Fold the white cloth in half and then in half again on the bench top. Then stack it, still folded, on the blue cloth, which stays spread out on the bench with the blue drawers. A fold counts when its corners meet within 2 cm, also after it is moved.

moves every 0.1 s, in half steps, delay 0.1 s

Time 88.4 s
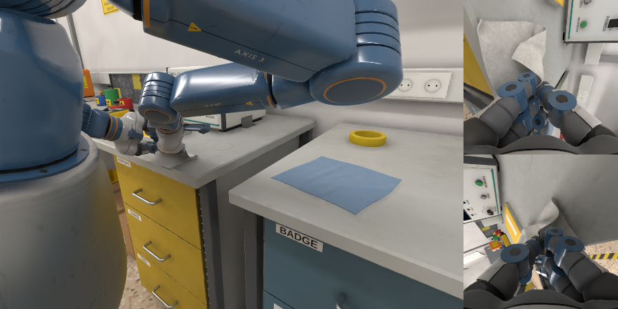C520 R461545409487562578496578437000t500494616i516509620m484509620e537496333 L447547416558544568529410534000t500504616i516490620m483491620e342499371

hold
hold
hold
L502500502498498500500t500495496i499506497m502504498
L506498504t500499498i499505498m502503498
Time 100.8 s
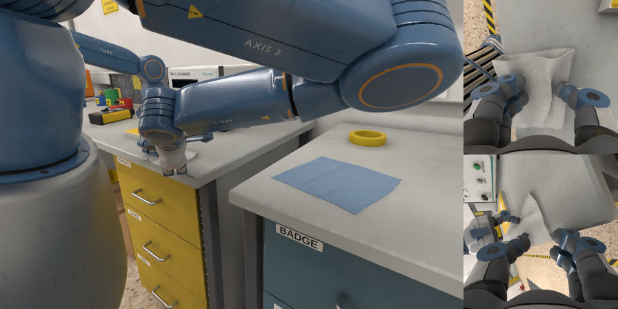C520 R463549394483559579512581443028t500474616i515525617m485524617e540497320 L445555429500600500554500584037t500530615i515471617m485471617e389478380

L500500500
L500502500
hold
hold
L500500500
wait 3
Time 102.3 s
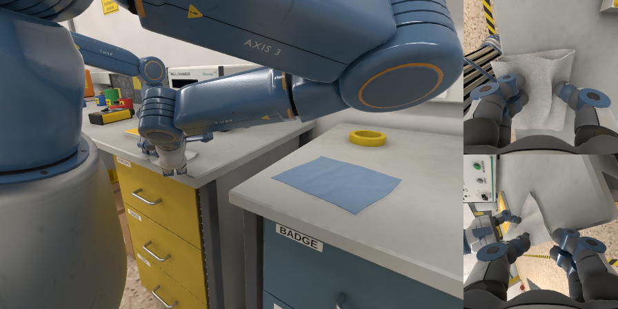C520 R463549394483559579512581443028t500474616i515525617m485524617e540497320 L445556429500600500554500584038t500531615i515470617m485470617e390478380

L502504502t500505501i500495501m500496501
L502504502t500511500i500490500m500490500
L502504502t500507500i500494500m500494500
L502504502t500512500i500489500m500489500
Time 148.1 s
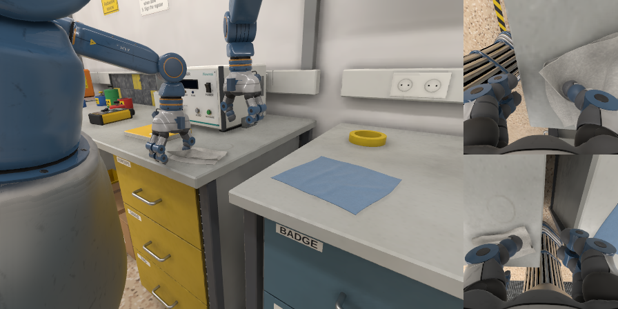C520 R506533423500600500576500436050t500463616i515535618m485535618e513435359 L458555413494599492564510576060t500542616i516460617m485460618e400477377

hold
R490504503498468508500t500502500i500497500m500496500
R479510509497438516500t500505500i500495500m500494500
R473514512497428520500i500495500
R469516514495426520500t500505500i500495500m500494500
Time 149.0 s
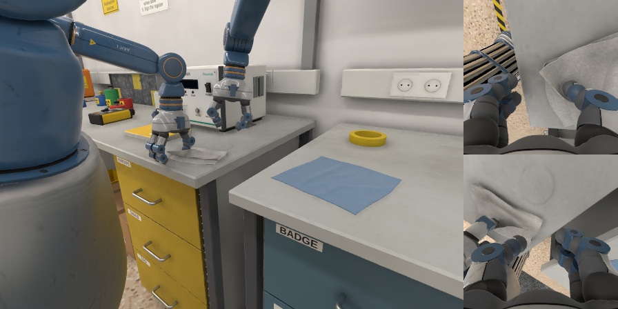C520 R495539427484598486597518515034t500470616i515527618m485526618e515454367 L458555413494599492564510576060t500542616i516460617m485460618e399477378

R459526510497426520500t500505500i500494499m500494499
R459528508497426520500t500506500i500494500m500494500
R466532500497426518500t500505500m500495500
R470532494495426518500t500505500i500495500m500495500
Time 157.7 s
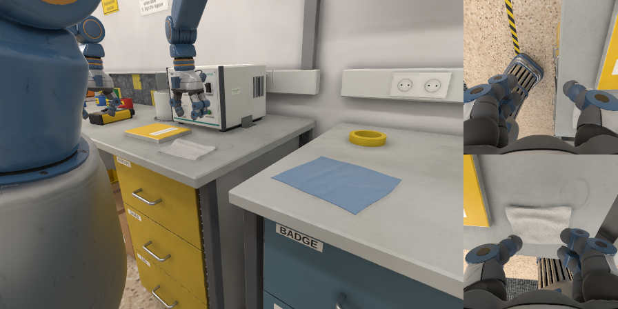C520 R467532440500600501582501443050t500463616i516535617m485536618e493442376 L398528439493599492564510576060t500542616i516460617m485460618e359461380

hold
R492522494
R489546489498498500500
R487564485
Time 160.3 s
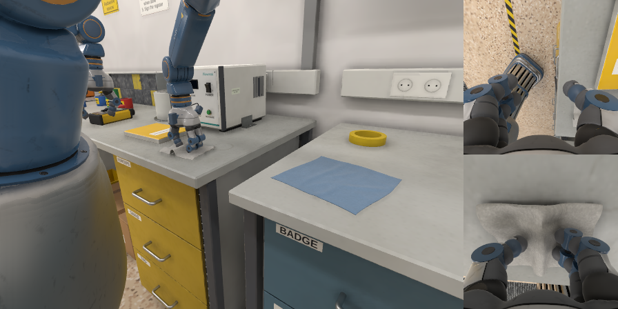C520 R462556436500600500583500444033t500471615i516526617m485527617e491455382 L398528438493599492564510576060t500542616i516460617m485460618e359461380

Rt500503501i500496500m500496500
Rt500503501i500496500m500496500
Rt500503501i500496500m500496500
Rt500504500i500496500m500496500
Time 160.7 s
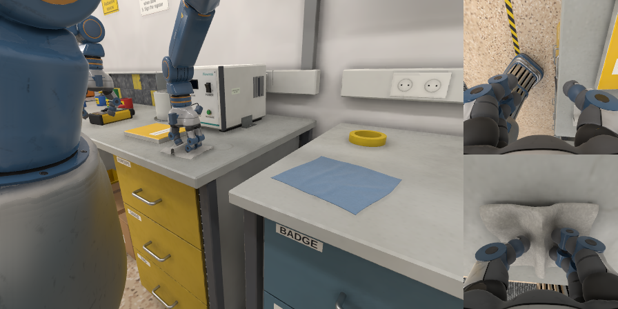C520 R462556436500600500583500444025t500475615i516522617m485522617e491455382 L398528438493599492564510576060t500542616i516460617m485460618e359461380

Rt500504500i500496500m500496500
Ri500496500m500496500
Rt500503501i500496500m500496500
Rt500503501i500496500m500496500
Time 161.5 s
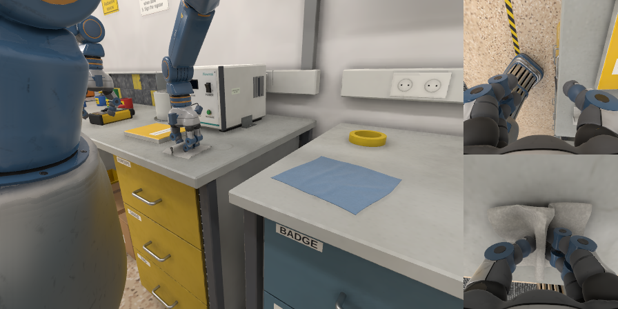C520 R462556436500600500583500444007t500484615i516514617m485514617e491455382 L398528438493599492564510576060t500542616i516460617m485460618e359461380

R502508498t500504501i500494502m500494503
R500508498t500505500i500495500m500495500
Rt500505500m500496500
Rt500506499i500498499
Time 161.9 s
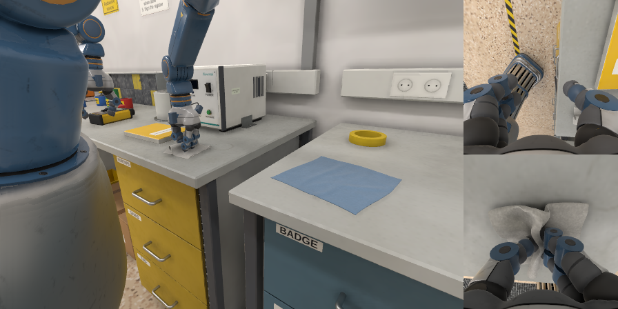C520 R463555436501600500583499444000t500487617i515507619m484508619e491455382 L398528438493599492564510576060t500542616i516460617m485460618e359461380

R500508498t500503499
R500508498t500501499
Ri500502501m500498499
Rt500505497i500499500m501500500
R500506498t500508496i500497499m500498499
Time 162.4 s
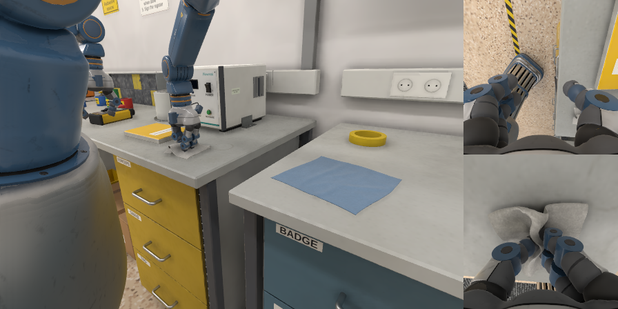C520 R463555436500600500583499444000t500487617i515507619m484507619e491454382 L398528438493599492564510576060t500542616i516460617m485460618e359461380

Rt500511494i500495497m500495497
hold
hold
Rm500495498
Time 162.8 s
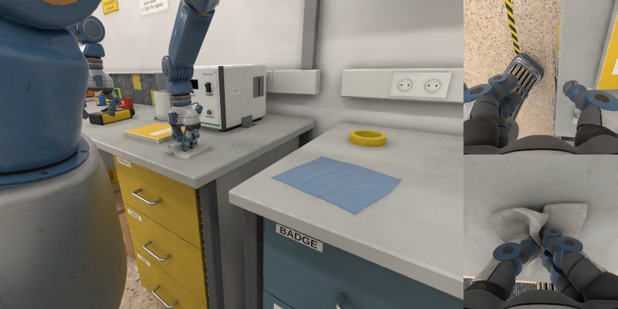C520 R463555436501600500583499444000t500489616i515508619m485507619e491454382 L398528438493599492564510576060t500542616i516460617m485460618e359461380

hold
R500500498
R500490498
R500476498
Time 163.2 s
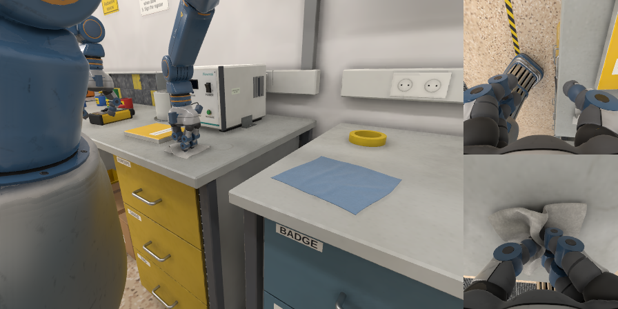C520 R463555436500600499583499444000t500490616i516508619m484507619e491454382 L398528439493599492564510576060t500542616i516460617m485460618e359461380

R500464500
R500458500
R500460500
R500470498
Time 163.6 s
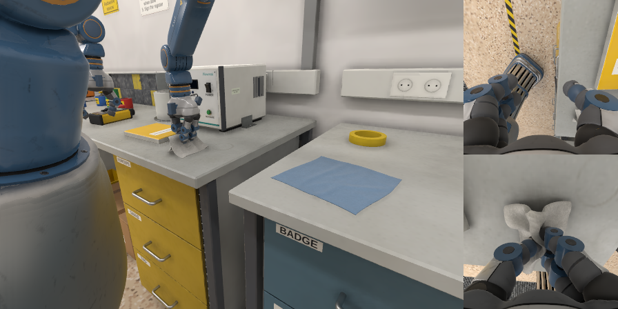C520 R463547436500600500583499444000t500490616i516508619m484507619e492449380 L398528439493599492564510576060t500542616i516460617m485460618e359461380

R500486498
R500496500
hold
hold
L517506483515500487500
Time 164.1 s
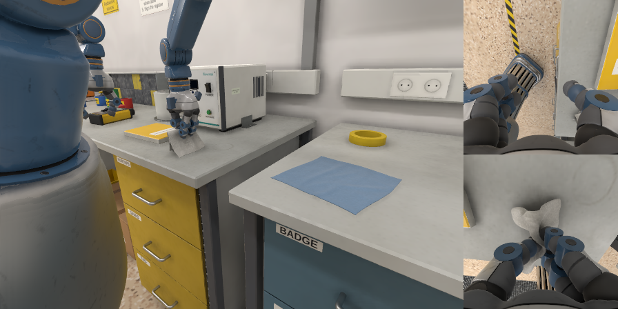C520 R463545436500600499583499444000t500490616i516508619m484507619e492448379 L398528439493599492564510576060t500542616i516460617m485460618e359461380

L534514464531500476500
L547518447536500470500e414478471
L560522435536500468500e428486472
L568526430536500468500e447490477
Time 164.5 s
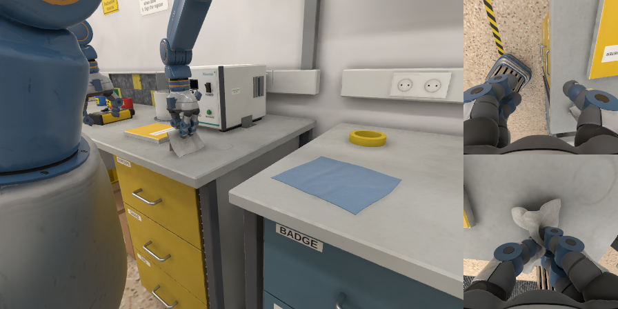C520 R462545436500600499583499444000t500490616i516508619m484507619e492448379 L406532430510599514563483576060t500543616i516460617m485460618e343456374

L572528426536500468500e465496484
L573530422534500470500e480518495
L573530422534502470500e484558503
L568528430536502468500e478598503
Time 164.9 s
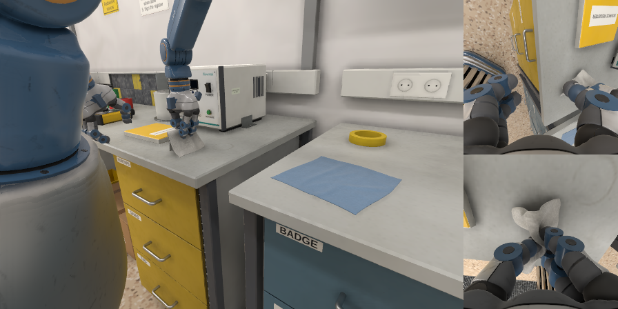C520 R463545436500600499583499444000t500490616i516508619m484507619e492448379 L422538414531587539556451566060t500543616i516460617m485460618e337461372

Re500500500 L559522441536500468500e476624497
L547516455536500468500e479634485
L536510466534500470500e481626475
L521504481523500481500e489576481
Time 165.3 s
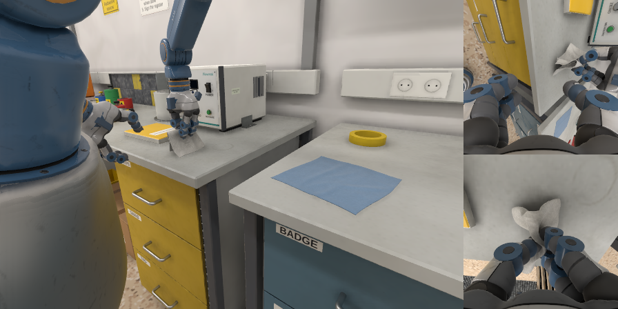C520 R463545436500600499583499444000t500490616i516508619m484507619e492448379 L433543402549565558541424549060t500543616i516460617m485460618e332488370

hold
hold
hold
hold
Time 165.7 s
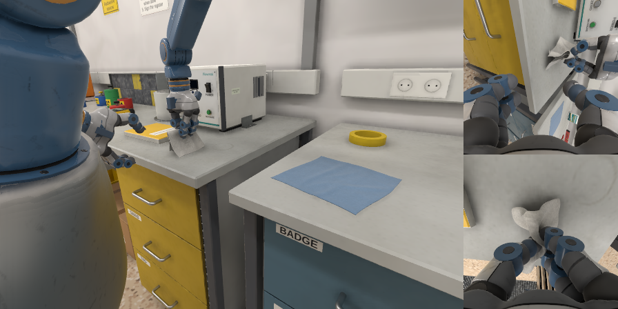C520 R463545436500600499583499444000t500490616i516508619m484507619e492448379 L435543401553558563537418544060t500543616i516460617m485460618e332491369

hold
R502486498504500506500
R504476496509500513500
R504470496515500521500
R502472498520500531500
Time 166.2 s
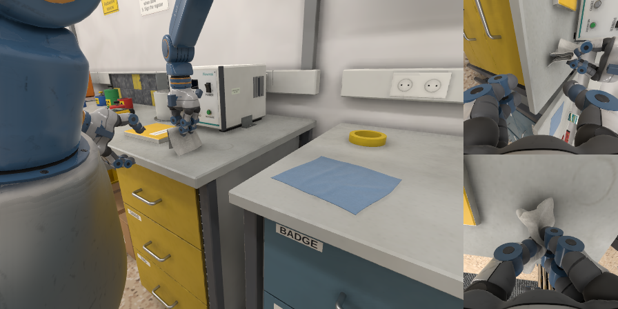C520 R463542436494600504583507445000t500490616i516508619m484507619e498444375 L435543401552558563537418544060t500543616i516460617m485460618e332491369

R502480496526500540500 L500500498
R504488494530500544500
R508494494531500546500
R510500493531500548500
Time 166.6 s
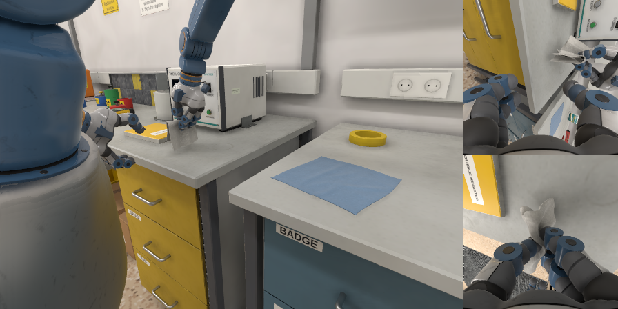C520 R464538435466591523576541449000t500490616i516508619m484507619e515447364 L435543401552558563537418544060t500543616i516460617m485460618e332491369

R513506491531500546500
R517512489530500544500
R519518487526500540500
R521522485522500531500
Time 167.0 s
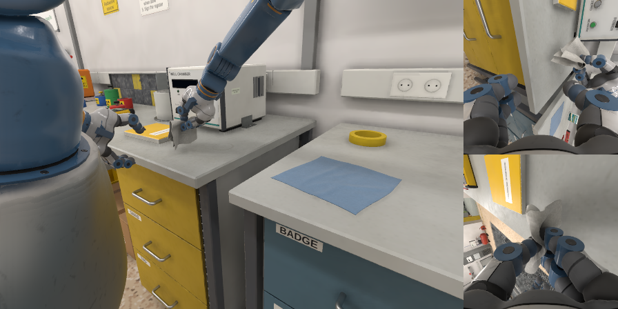C520 R467540433439568541556573462000t500491616i516508619m484507619e533471348 L435544401552558563537418544060t500543616i516460617m485460618e332491369

R525524483515502521500
R523526483
R515518489502500504500
hold
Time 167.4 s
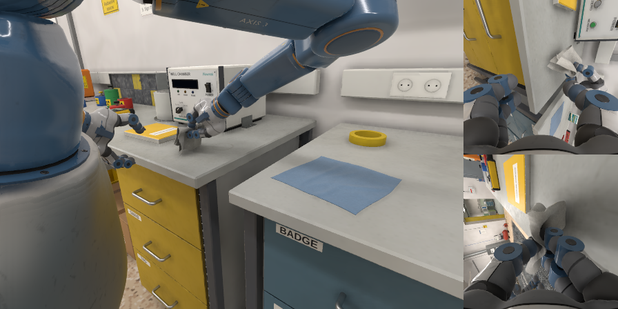C520 R472545430432556547546583469000t500491616i516508619m484507619e537486338 L435543401552558563537418544060t500543616i516460617m485460618e332491369

hold
hold
hold
R504508494491498487500
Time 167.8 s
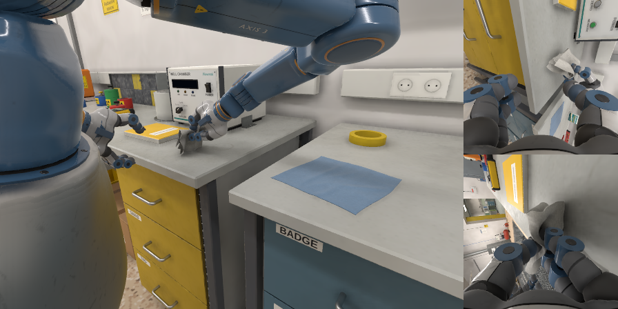C520 R472545430431555547546583469000t500491616i516508619m484507619e537486338 L435543401552558563537418544060t500543616i516460617m485460618e332491369

R513516489483498475500
R519518485480500471500
R521518485480500471500
R523516485482500473500
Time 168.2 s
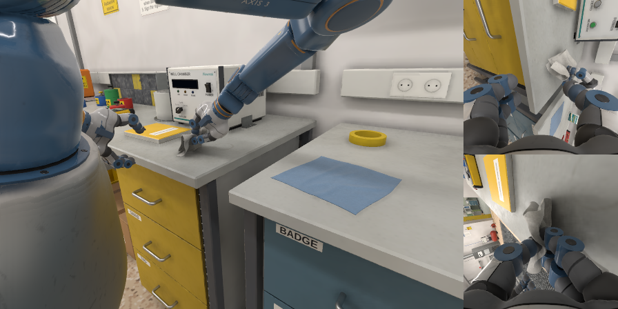C520 R475549427442571539559570460000t500491616i516508619m484507619e534470346 L435544401552558563537418544060t500543616i516460617m485460618e332491369

R523516485483500475500
R519514485487500481500e474452531
R515510489491500485500e483466517
R508504494e489484511
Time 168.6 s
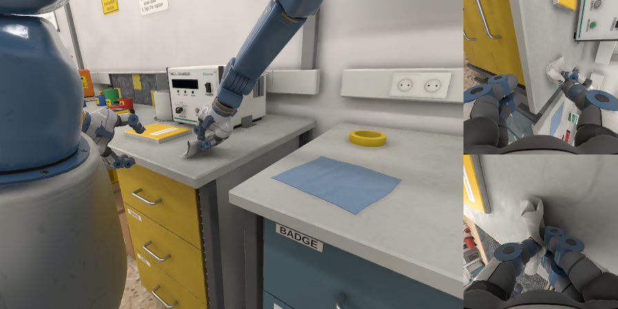C520 R480552425454584530569555453000t500491616i516508619m484507619e529459352 L435543401552558563537418544060t500543616i516460617m485460618e332491369

Re496494504
hold
R500500498
hold
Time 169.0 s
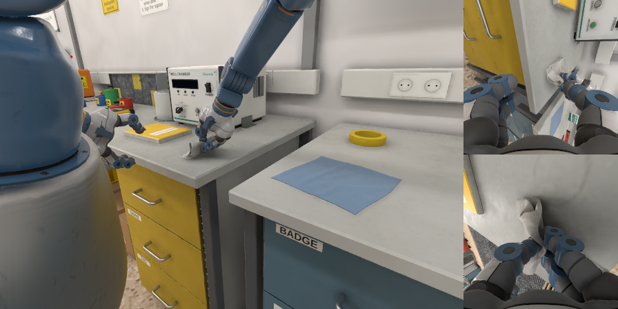C520 R480552424456585529570553453000t500491616i516508619m484507619e529459352 L435543401552558563537418544060t500543616i516460617m485460618e332491369

hold
R502502498489500483500
R502504498478500467500
R500502502472500458500
R500502502470500456500
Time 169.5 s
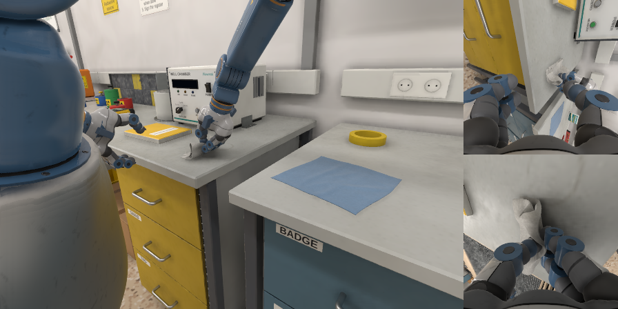C520 R481553424470593520578536448000t500491616i516508619m484507619e518449362 L435543401552558563537418544060t500543616i516460617m485460618e332491369

R502500500469500454500
R500500500469500454500
R498500502470500456500
R496500502472500458500
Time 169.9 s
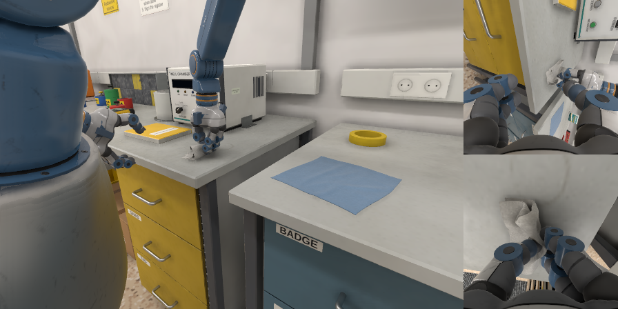C520 R481554424503600498583496444000t500491615i516508619m484508619e500447375 L435543401552558563537418544060t500543616i516460617m485460618e332491369

R496498502476500463500
R496498502480500469500
R496498500489500481500
R498498498496500494500
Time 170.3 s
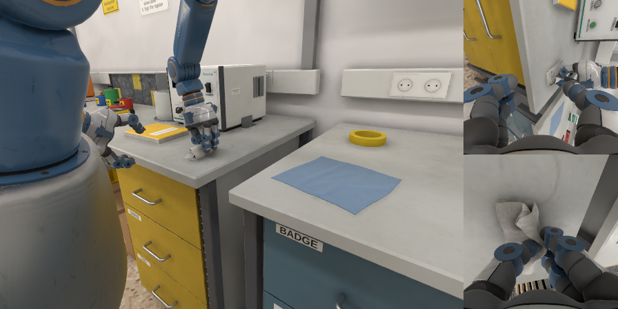C520 R480553425528594481578467447000t500491615i516508619m484508619e488451382 L435544401552558563537418544060t500543616i516460617m485460618e332491369

hold
hold
R500500498513500521500
R500500498528498542500
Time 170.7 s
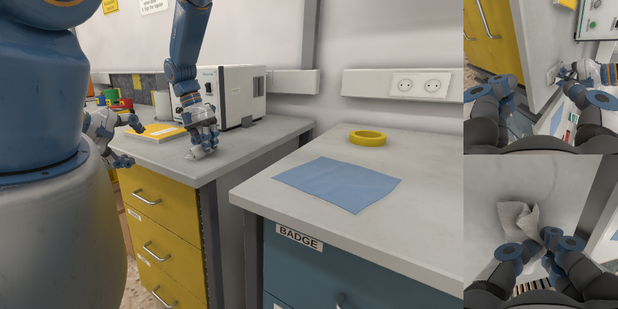C520 R480553425527595482579468447000t500491615i516508619m484508619e491450380 L435544401552558563537418544060t500543616i516460617m485460618e332491369

R506498496537500556500
R506498494542500565500
R504498496546500569500
R504498496546500567500
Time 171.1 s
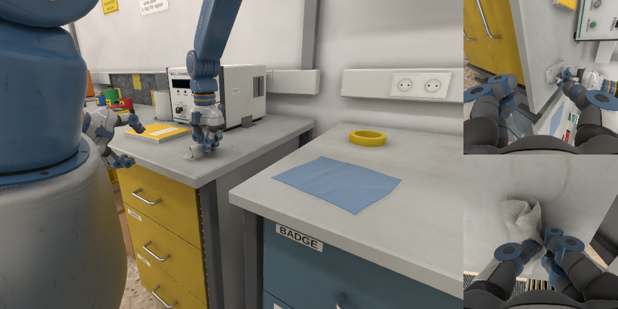C520 R480553424485598509582518445000t500491615i516508619m484508619e515448364 L435543401552558563537418544060t500543616i516460617m485460618e332491369

R508496496543500561500
R508498498537502552500
R506498500530502542500
R502500500522500531500
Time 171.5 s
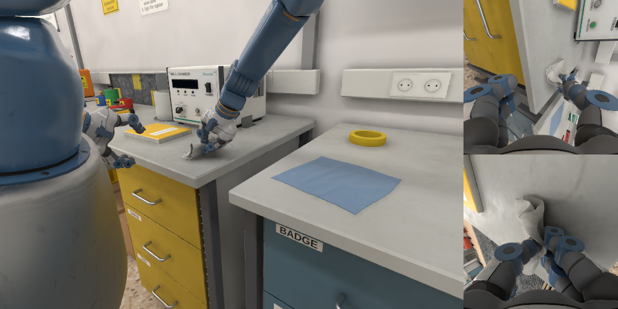C520 R482553423447578535564563457000t500491615i516508619m484508619e536470343 L435543401552558563537418544060t500543616i516460617m485460618e332491369

R502500500513500519500
hold
hold
hold
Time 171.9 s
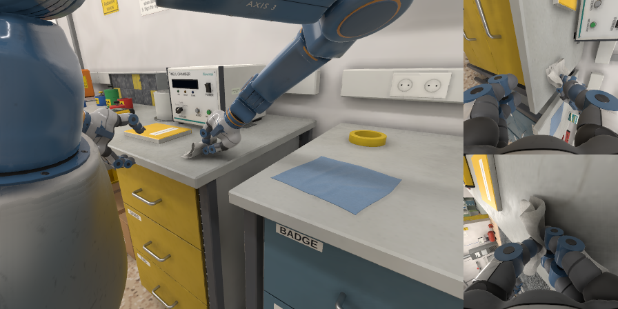C520 R482553423439568540557573462000t500491615i516508619m484508619e538478338 L435543401552558563537418544060t500543616i516460617m485460618e332491369

hold
R500498500t500505497i499497498m501497498
R500496500t500496500i499505500m501505500
Rt500485501i499514500m501514499
Rt500482501i499516499m501517499
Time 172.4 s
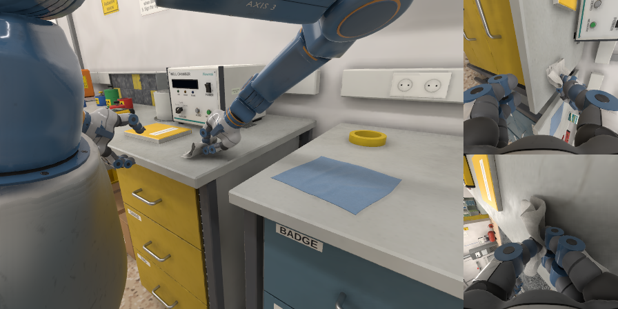C520 R482553423439568540557573462000t500490615i516509619m484509619e538478338 L435543401552558563537418544060t500543616i516460617m485460618e332491369

Rt500484501i499516500m501517499
Ri500511499m501511499
hold
Rt500498500i500506500m500506500
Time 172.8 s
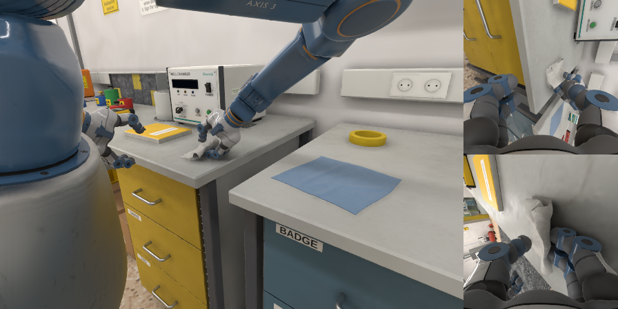C520 R482552423439568541557573462025t500474616i515521617m485521617e538478338 L435543401552558563537418544060t500543616i516460617m485460618e332491369

R502500498i500506500m500506500
R510492493500498498500t500494499i500513500m500513500
R517482487498488494500t500490500i500518500m500518500
R519470485491460481500i500514500m500515500
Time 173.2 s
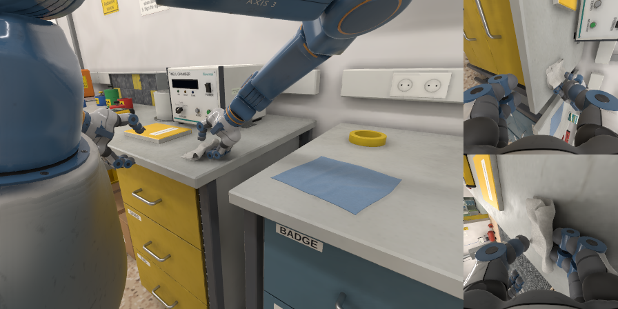C520 R483551422439569539558572463035t500471616i515528617m485528617e538476337 L435544401552558563537418544060t500543616i516460617m485460618e332491369

R517460489486434469500i500506500m500506500
R502452500488422459500t500497500m500500501
R483448509494418458500i500498501
R467454514501418456500
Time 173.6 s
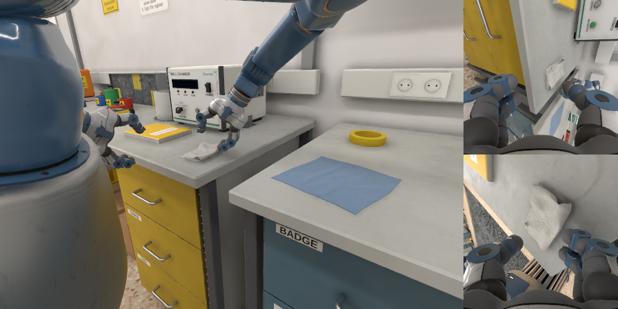C520 R485542421447585506585553494051t500463616i515537617m485537617e531466351 L435544401552558563537418544060t500543616i516460617m485460618e332491369

R459464518507418456500
R461472520512418459500i500499500
R465478518518420461500
R469484514526420465500
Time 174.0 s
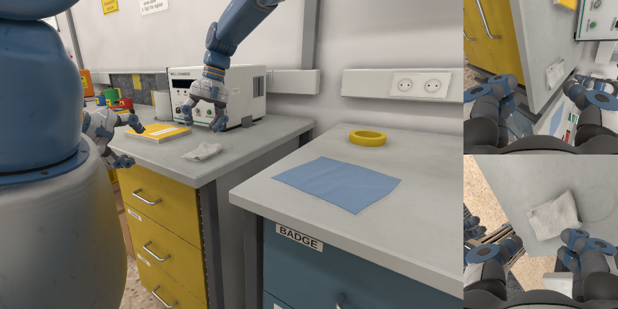C520 R477535425479597489583523550050t500463616i515536618m485536618e517457365 L435544401552558563537418544060t500543616i516460617m485460618e332491369

R475488511528426470500
R486492505519454483500
R494498502506484494500
hold
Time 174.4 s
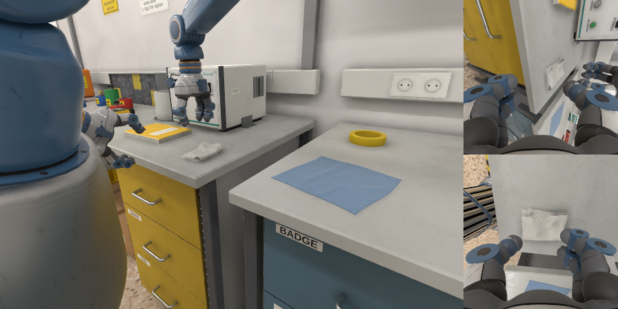C520 R472533427500600500556500583050t500463616i515535618m485536618e513452367 L435543401552558563537418544060t500543616i516460617m485460618e332491369

hold
R507504488497530512500t500503500i500497500m500497500 Lt500497500i499503500m500503500
R513508477497558522500t500509500i500491500m500491500 Lt500492500i499508500m500509500
R520512467497570526500t500513500i500488500m500487500 Lt500488500i500512500m500512500
